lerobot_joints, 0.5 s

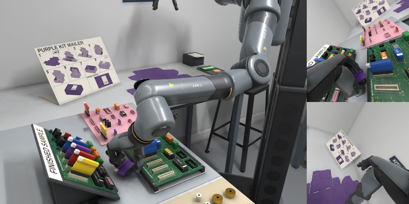R joints 49 74 -17 116 -110 93 -136, 508 -196 1239, 0 0 -100, 100 0 0, 96, tips 17 -13 122, 29 106 123, 6 107 125, -18 107 121. L joints 0 46 36 64 71 -77 -61, 394 671 885, 1 -6 -100, -96 28 -3, 43, tips 16 -17 123, 26 -77 125, 6 -77 124, -13 -40 64. Torso joints 755. Base. Camera 159 1225 1342, 26 -88 -41, -96 -28 0
{"right_j1.pos": 49.4, "right_j2.pos": 74.0, "right_j3.pos": -17.5, "right_j4.pos": 116.3, "right_j5.pos": -109.6, "right_j6.pos": 93.1, "right_j7.pos": -136.3, "right_grip.pos": 100, "right_thumb_x.pos": 16.8, "right_thumb_y.pos": -12.7, "right_thumb_z.pos": 121.9, "right_index_x.pos": 29.1, "right_index_y.pos": 106.0, "right_index_z.pos": 123.5, "right_middle_x.pos": 5.6, "right_middle_y.pos": 107.0, "right_middle_z.pos": 124.6, "right_ring_x.pos": -18.0, "right_ring_y.pos": 106.8, "right_ring_z.pos": 121.1, "left_j1.pos": -0.2, "left_j2.pos": 46.0, "left_j3.pos": 36.0, "left_j4.pos": 63.9, "left_j5.pos": 70.9, "left_j6.pos": -77.4, "left_j7.pos": -61.5, "left_grip.pos": 45, "left_thumb_x.pos": 16.3, "left_thumb_y.pos": -17.1, "left_thumb_z.pos": 123.5, "left_index_x.pos": 26.3, "left_index_y.pos": -76.9, "left_index_z.pos": 124.7, "left_middle_x.pos": 5.6, "left_middle_y.pos": -77.4, "left_middle_z.pos": 124.4, "left_ring_x.pos": -13.2, "left_ring_y.pos": -40.4, "left_ring_z.pos": 63.8, "t1.pos": 754.7, "forward.pos": 0.0, "left.pos": 0.0, "turn_left.pos": 0.0}

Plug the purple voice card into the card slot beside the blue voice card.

{"right_j1.pos": 49.4, "right_j2.pos": 74.0, "right_j3.pos": -17.5, "right_j4.pos": 116.3, "right_j5.pos": -109.6, "right_j6.pos": 93.1, "right_j7.pos": -136.3, "right_grip.pos": 100, "right_thumb_x.pos": 16.8, "right_thumb_y.pos": -12.7, "right_thumb_z.pos": 121.9, "right_index_x.pos": 29.1, "right_index_y.pos": 105.9, "right_index_z.pos": 123.5, "right_middle_x.pos": 5.6, "right_middle_y.pos": 107.0, "right_middle_z.pos": 124.6, "right_ring_x.pos": -18.0, "right_ring_y.pos": 106.8, "right_ring_z.pos": 121.1, "left_j1.pos": -0.9, "left_j2.pos": 46.5, "left_j3.pos": 36.6, "left_j4.pos": 66.2, "left_j5.pos": 71.1, "left_j6.pos": -78.7, "left_j7.pos": -59.6, "left_grip.pos": 30, "left_thumb_x.pos": 17.3, "left_thumb_y.pos": -30.8, "left_thumb_z.pos": 121.5, "left_index_x.pos": 25.4, "left_index_y.pos": -70.2, "left_index_z.pos": 123.9, "left_middle_x.pos": 5.6, "left_middle_y.pos": -71.9, "left_middle_z.pos": 123.4, "left_ring_x.pos": -13.2, "left_ring_y.pos": -40.5, "left_ring_z.pos": 58.9, "t1.pos": 754.8, "forward.pos": 0.0, "left.pos": 0.0, "turn_left.pos": 0.0}
